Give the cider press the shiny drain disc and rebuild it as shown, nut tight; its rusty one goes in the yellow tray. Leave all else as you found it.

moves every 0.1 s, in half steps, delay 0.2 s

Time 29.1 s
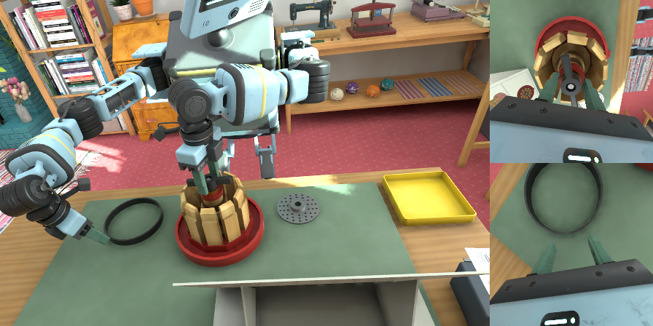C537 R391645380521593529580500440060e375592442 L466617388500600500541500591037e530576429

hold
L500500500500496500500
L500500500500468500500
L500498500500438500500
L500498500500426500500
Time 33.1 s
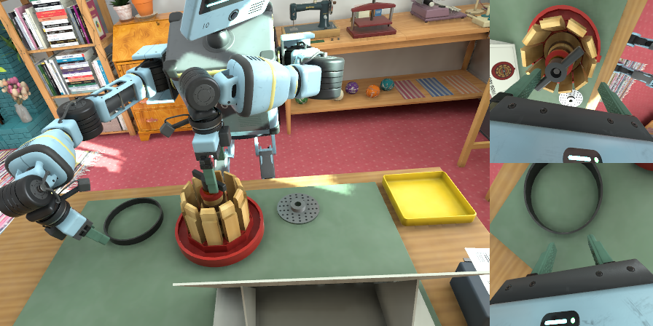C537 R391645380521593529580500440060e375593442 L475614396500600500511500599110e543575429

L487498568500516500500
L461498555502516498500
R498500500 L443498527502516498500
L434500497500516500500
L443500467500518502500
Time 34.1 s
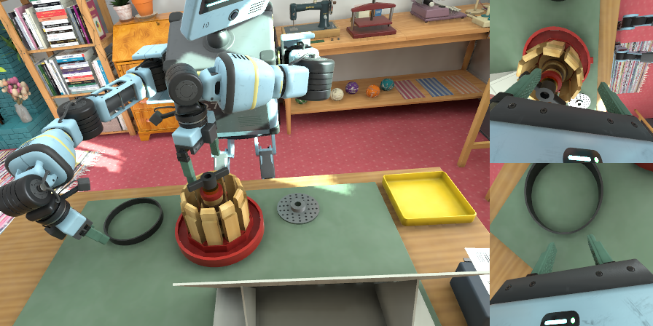C537 R390645380521593529580500440060e375593442 L465613396501600501541499591109e532576429

L582498494498516500500e576496504
L575498524498516500500e584490510
L553498549500516500500e576482516
L525498565500516500500e552480515
L493498566500518500500
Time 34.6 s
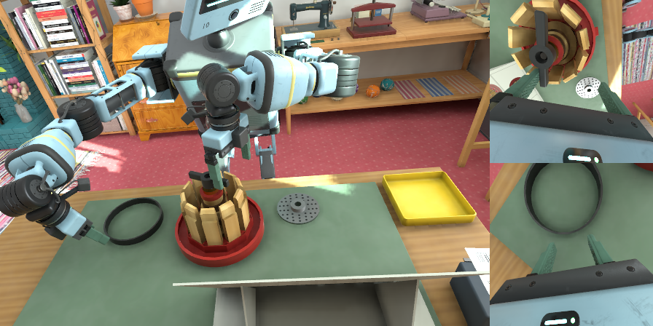C537 R391645380521593529580500440060e375592442 L483613397500600500555500584110e551574431

L463498555502518500500
L443498527502516500500
L432500499502516500500
L441500469500516500500
L459498441500518500500
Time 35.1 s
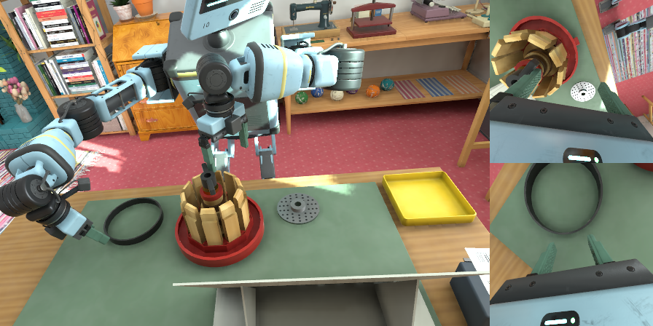C537 R391645380521593529580500440060e375593442 L474613407501600500567499574109e546572430

L484498424500518500500
L516500422500516500500
L547500435498516500500
L569500456498516502500
L578500484500516500500
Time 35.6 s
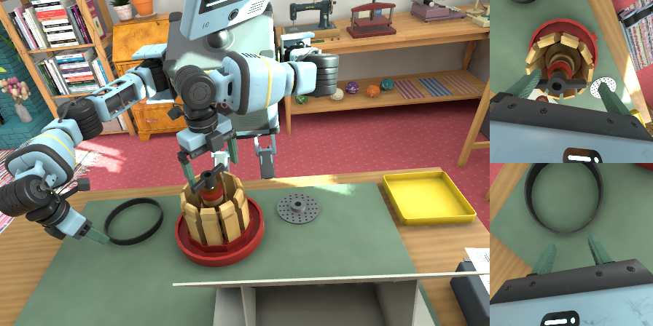C537 R390645380521593529580500440060e375593442 L473612390501600501579499562109e536574429

L574498516500516500500
L553498543500516500500
L529498561500516500500
L495498564500516500500e526492507
L465498555500516500500
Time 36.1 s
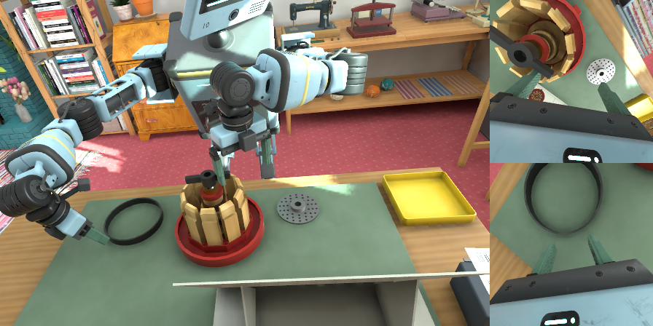C537 R391645380521593529580500440060e375593442 L489612395500600500587500549110e555575431

L443498531500518498500
L430500504502518500500
L435498471502516500500
L451500443500518500500
L476500426500518500500
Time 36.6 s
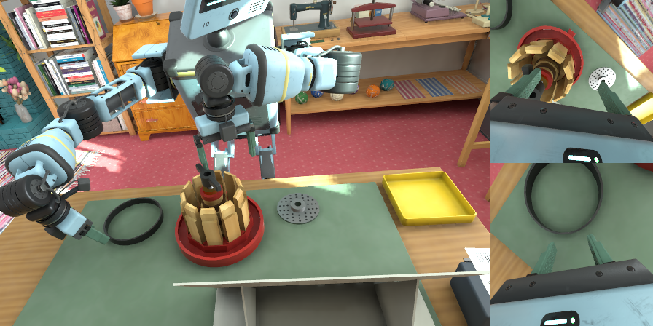C537 R391645380521593529580500440060e375592442 L475612400501600501594499534109e544574430

L506500420500516500500
L532498429498516500500
L547498449498516500500
L547500467498516500500
L538500481498516500500
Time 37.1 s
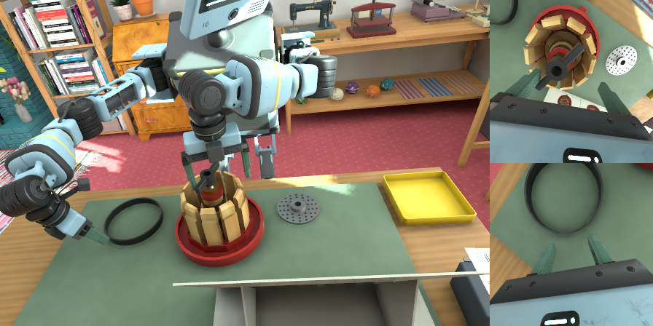C537 R390645380521593529580500440060e375592442 L477611382501600501598499518110e535574429

L522500492500512500500
hold
L502500500
hold
hold
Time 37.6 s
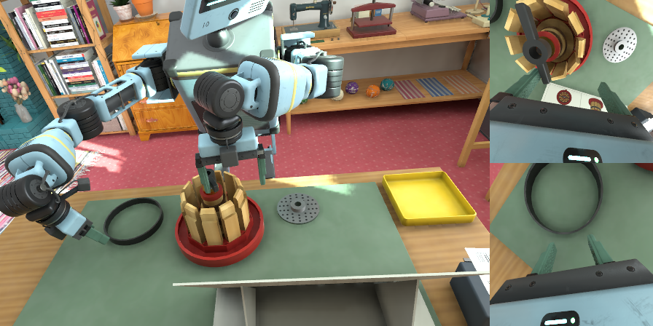C537 R390645380521593529580500440060e375592442 L482611379500600501600500510110e538575429

L480500500500502500500
L456500503500504500500
L440504517500504500500
L437506533500504500500
L449506539
L465504533
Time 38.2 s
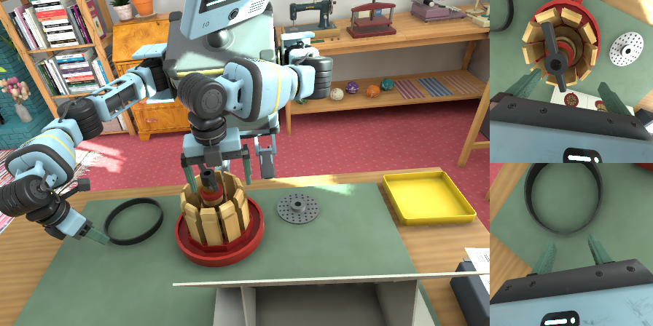C537 R390645380521593529580500440060e375592442 L471612383500600501600500507110e530575429

L482504518
L494502506500500500500
hold
L502500500500500500460
L500500500500500500460
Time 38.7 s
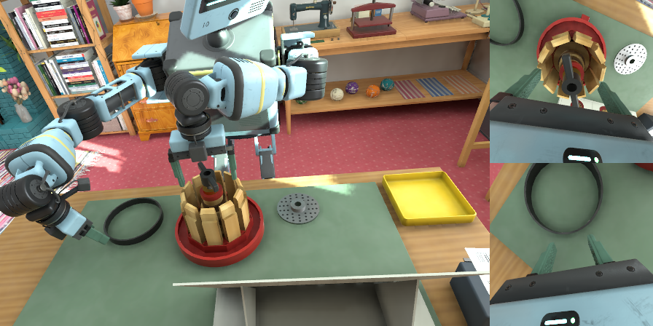C537 R391645380521593529580500440060e375592442 L466613388500600501600499507110e529575429

L500500500500500500460
L500500500500500500460
L500500500500500500460
L500500500500500500460
L500500500500500500460
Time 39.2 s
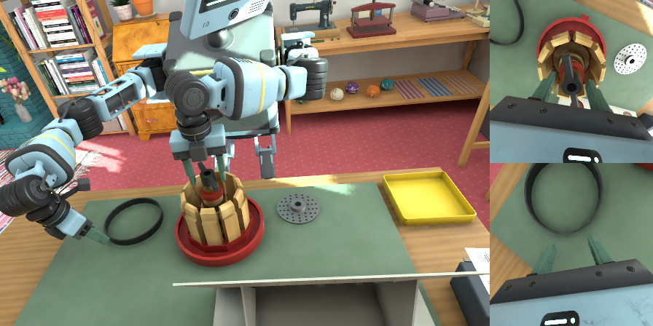C537 R390645380521593529580500440060e375592442 L466613388500600501600499507044e529575429

L500500500500500500469
L500500500500494500500
L498500500500458500500
L498500500500422500500
L500500500500406500500
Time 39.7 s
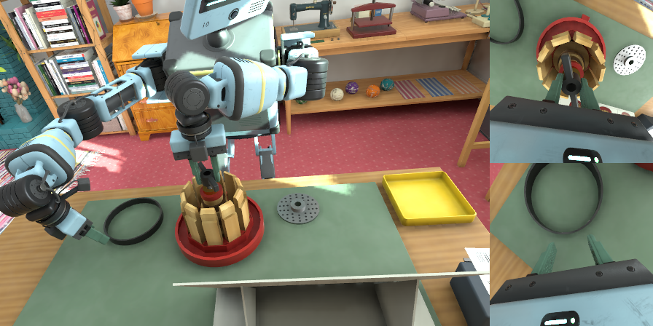C537 R390645380521593529580500440060e375592442 L466613388501600501598499520031e529575429

L500500500500402500500
L500500500498402500500e504486504
L500500500498402500500
L500500500500402500500
L500498500500406500500
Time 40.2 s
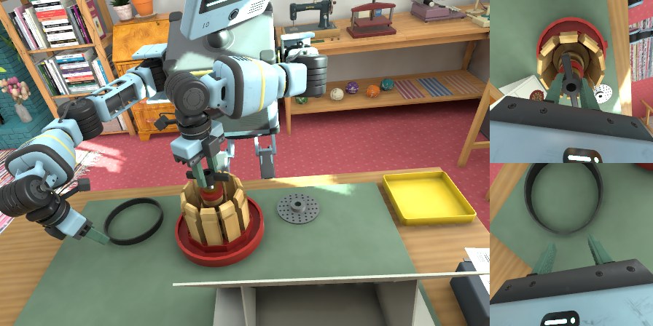C537 R390645380521593529580500440060e375593442 L466613387500600501544499590031e529573430

L500494500500430500500
L500490500500456500500
L500492500498480500500
hold
L500498500500500500500
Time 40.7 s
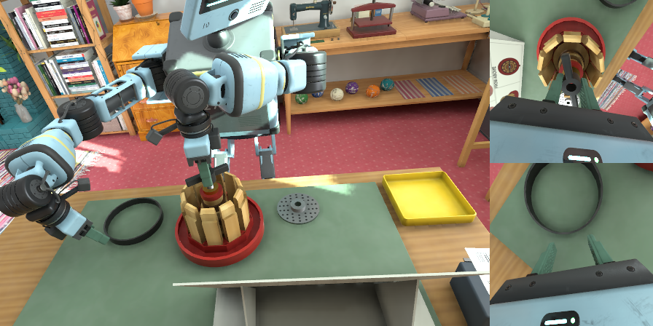C537 R390645380521593529580500440060e375592442 L466612387500600500489500599031e529571430

hold
R504498502500500500470 L500496500
R518488506498502502500 L504480502
R538476511496506504500 L510466502
R560464521492508506500 L536468503
R577454526490510508500 L562482505
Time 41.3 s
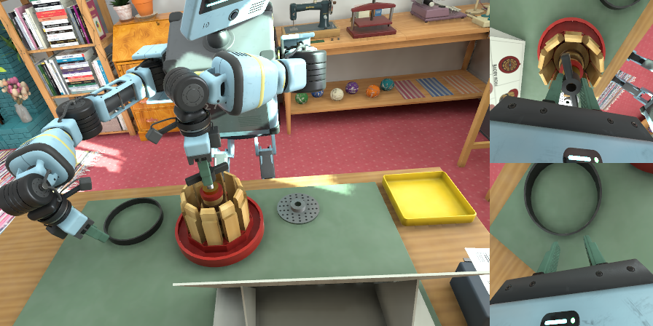C537 R393643381521594528579500439032e372591443 L467609388500600500489500599031e529569431

R585448526490512510500 L586502506500502500500
R587448526492512510500 L600520508
R585448526492512508500e510460500 L602536508502502500500
R583448528490512508500 L598542506
R585450528490512508500 L594548508500502500500
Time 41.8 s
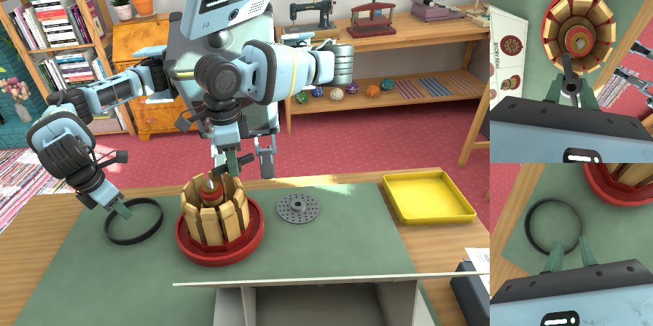C537 R415630388514597518573502431030e370582445 L488609389500600500490500599031e552572432

R587452528492512508500 L592552508500502500500
R589458528492514510500 L592554506
R591464530490514510500 L592554506502502500500
R591476530488512510500 L590556506e569528533
R587486530490512508500 L590556508500502498500e565522539
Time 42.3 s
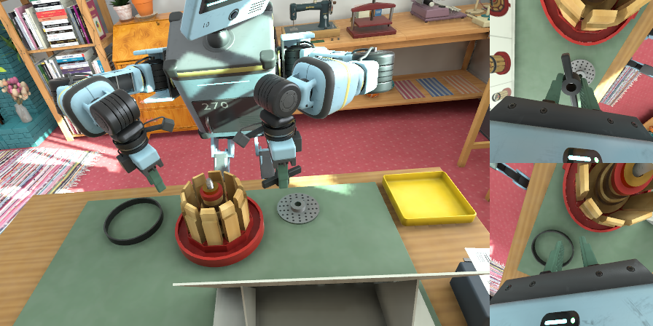C537 R439617395507599508563502423030e381572442 L514623390500600500492500600031e576581438

R569498523492510506500 L590556508
R544506515496506504500 L590554506500502500500
R520506508498502502500 L590556506500502500500
R506502502 L584554506500502500500
L568542505
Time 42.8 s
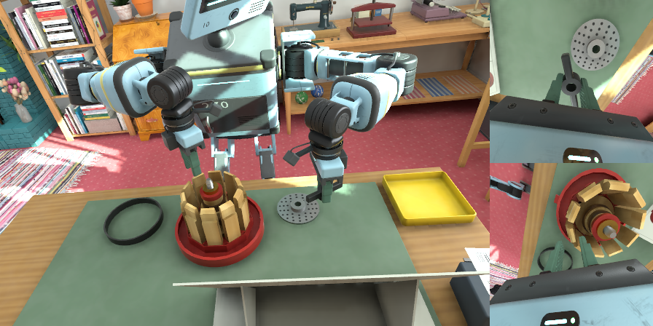C537 R458615401500600500557500418030e391568440 L539639391500600500493500600031e593589449

L548528503
L524514501
hold
L500498500
hold
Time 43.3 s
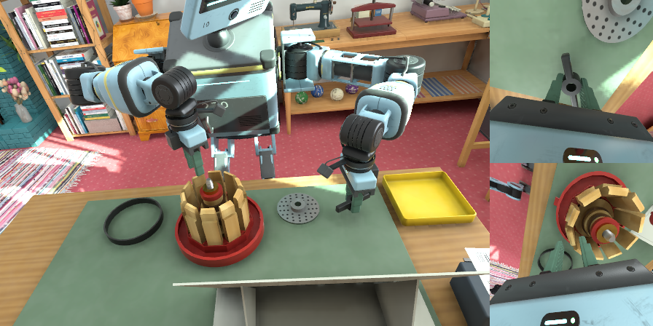C537 R458615401500600500557500418030e391568440 L553648392500600500494500600031e598592454

L500500500
R500512500 L496510500500502502500
R500526500 L494520500502500504500
R500532500 L496522500502500506500
R500534500e496510498 L498520500502500504500
R498532502 L500516500
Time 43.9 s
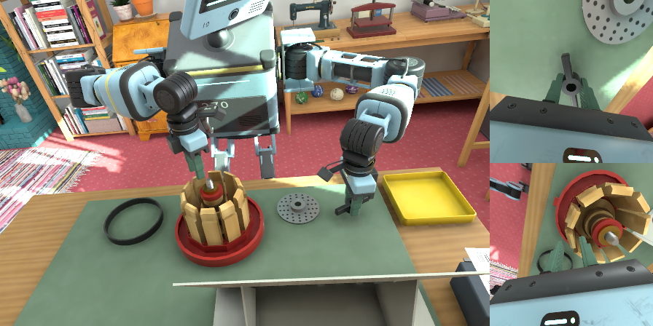C537 R458620401500600500557500418030e391571440 L552652392498600502495498600031e598594454

R498526502 L498512500
R500516500 L500508500
hold
hold
R500500500500500500470 L500498502500500500515
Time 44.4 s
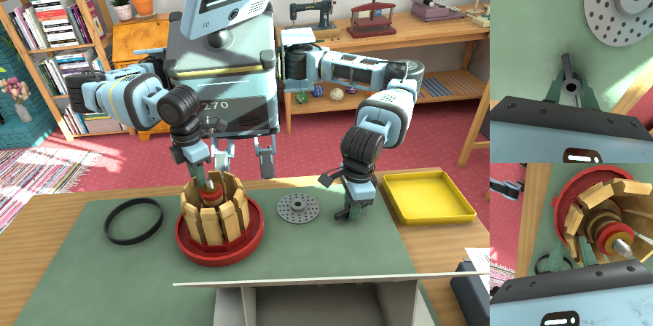C537 R458626401500600500557500418030e390573439 L552655392497600502494498600031e598595454

hold
hold
hold
L500498500
L500480500
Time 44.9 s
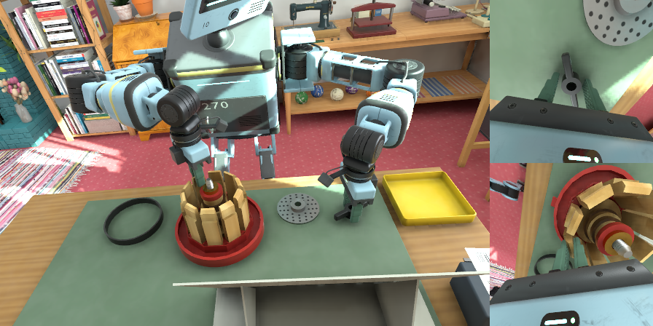C537 R458626401500600500557500418010e390573439 L552655392497600502494498600046e598595454

R500496500 L498462500e500480500
R500478500 L490454502500502500500
R500458502 L480452506500506500484
R498446504 L456456513500512500500
R494444508 L434460519500518500500
